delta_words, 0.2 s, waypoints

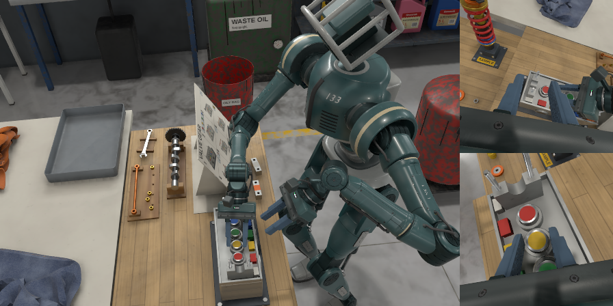R -38 1131 815, -5 74 -67, -100 0 8, 36. L 49 925 723, -75 65 -15, -19 0 98, 36. Base. Camera 1257, -4 68 73, 100 5 0

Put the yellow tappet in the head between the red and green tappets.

R down 1 tipaway 0 open 8 L right 0
